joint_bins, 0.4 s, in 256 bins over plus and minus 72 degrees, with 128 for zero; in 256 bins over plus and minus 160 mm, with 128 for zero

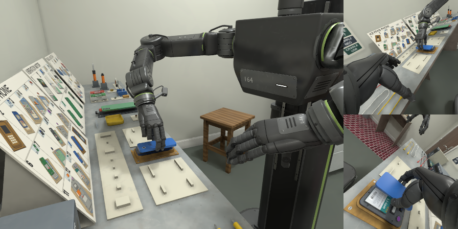R joints 89 55 -105 114 102 -41 -31, 441 -114 47, 0 2 -100, 16 99 2, 44, tips 13 11 104, 20 68 106, 5 68 105, -8 34 48, -18 34 44. L joints 116 88 -125 131 111 -34 -7, 388 200 136, -9 -41 -91, -76 62 -21, 81, tips 13 10 103, 18 -89 104, 3 -90 105, -11 -90 102, -24 -88 86. Torso joints 656. Base. Camera 704 434 353, -47 -81 -34, -86 51 -3

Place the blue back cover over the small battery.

126 133 127 128 131 128 120 93 128 128 128 128 128 128 128 128 128 128 129 127 128 129 127 128 128 128 128 128 128 128 255 128 128 128 128 128 128 128 128 128 128 128 128 128 128 128 129 128 128 128
